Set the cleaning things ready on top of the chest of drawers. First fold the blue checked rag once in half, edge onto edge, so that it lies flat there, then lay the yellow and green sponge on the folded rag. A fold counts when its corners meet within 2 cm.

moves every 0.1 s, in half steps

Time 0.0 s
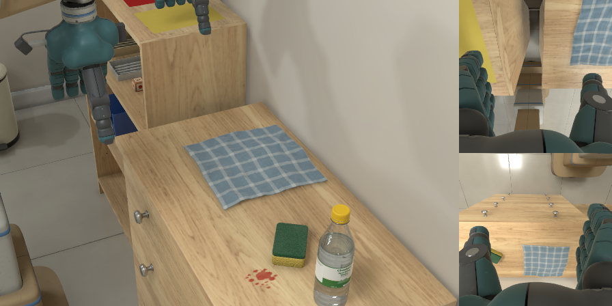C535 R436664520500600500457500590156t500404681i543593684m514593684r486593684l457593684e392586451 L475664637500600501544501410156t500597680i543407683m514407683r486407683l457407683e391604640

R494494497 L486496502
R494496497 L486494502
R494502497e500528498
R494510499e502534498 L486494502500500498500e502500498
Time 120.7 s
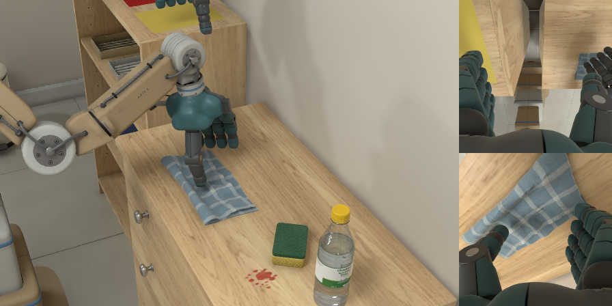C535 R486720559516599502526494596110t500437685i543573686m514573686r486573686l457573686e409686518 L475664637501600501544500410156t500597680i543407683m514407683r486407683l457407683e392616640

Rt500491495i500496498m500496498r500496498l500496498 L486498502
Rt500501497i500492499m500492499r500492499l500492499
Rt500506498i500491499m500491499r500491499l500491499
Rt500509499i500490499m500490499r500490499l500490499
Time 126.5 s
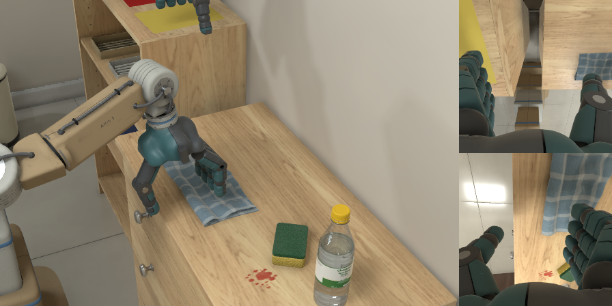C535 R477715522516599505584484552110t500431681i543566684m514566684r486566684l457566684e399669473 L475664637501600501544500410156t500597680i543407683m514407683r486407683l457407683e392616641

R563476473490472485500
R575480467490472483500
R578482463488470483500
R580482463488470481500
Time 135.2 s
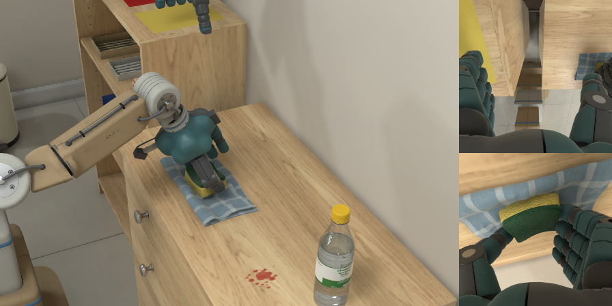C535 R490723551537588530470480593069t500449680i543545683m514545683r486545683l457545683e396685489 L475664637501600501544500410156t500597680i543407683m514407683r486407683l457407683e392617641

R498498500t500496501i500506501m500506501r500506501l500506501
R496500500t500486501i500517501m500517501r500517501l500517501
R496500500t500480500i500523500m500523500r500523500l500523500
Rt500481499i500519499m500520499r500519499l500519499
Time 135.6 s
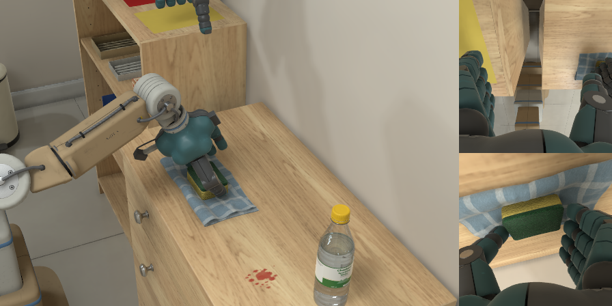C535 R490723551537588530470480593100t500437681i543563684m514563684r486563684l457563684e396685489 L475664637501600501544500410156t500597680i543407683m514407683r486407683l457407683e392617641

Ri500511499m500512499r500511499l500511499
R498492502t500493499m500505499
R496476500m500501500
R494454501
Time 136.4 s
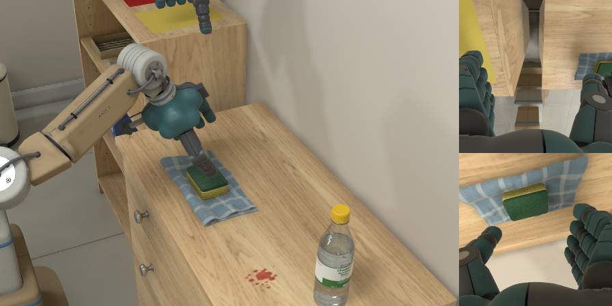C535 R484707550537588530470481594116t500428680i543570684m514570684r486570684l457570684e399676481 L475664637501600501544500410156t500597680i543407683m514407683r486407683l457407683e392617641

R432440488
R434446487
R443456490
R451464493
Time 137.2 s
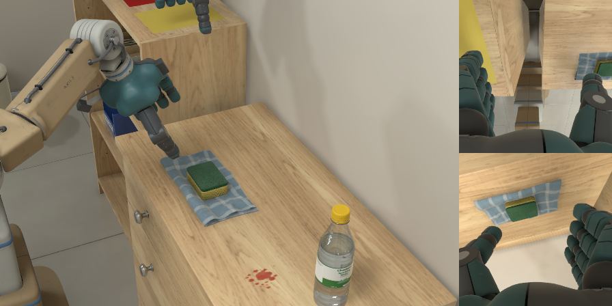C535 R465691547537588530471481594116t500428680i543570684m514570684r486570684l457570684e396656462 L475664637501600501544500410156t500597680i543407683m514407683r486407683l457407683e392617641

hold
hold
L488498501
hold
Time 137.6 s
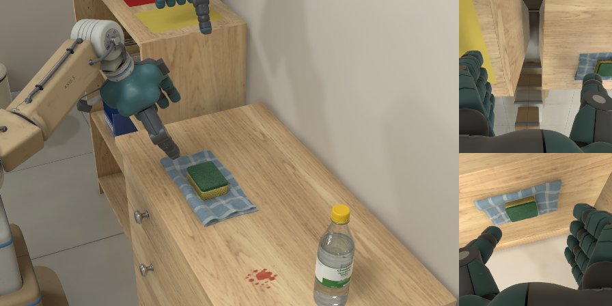C535 R465691547537588530470480594116t500428680i543570684m514570684r486570684l457570684e396656462 L475664637501600501544500410156t500597680i543407683m514407683r486407683l457407683e392616641

hold
hold
hold
hold
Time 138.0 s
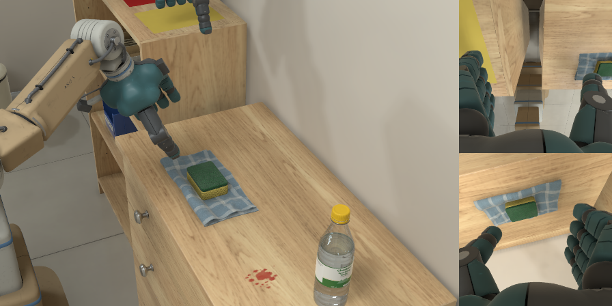C535 R465691547537588530470480594116t500428680i543570684m514570684r486570684l457570684e396656462 L475664637501600501544500410156t500597680i543407683m514407683r486407683l457407683e392616641

hold
hold
hold
hold
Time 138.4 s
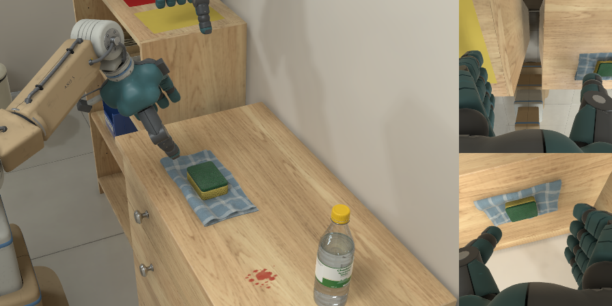C535 R465691547537588530470480594116t500428680i543570684m514570684r486570684l457570684e396656462 L475664637501600501544500410156t500597680i543407683m514407683r486407683l457407683e392616641

done
